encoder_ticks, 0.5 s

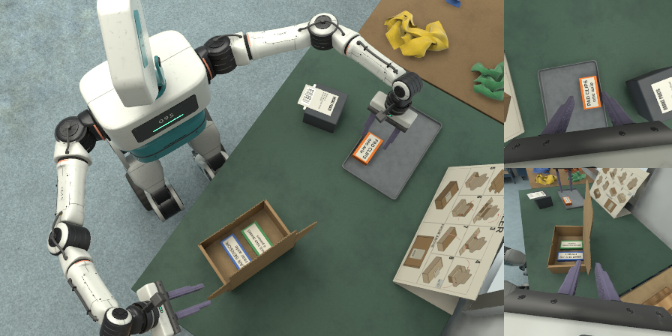R joints 97 30 -60 43 111 -98 -58, 617 -170 1026, 9 69 -72, 99 -15 -2, 34. L joints 113 68 -103 61 106 -98 -75, 486 528 894, 7 -20 -98, -94 -35 0, 67. Torso joints 216. Base. Camera 793 -111 2346, -28 17 -94, 54 84 -1
3152,2384,1360,2541,3310,935,1393,34,3329,2817,875,2740,3248,932,1192,67,216,0,0,2048

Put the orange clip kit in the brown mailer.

3151,2384,1360,2541,3310,935,1393,34,3277,2843,875,2791,3248,993,1214,67,216,0,0,2048
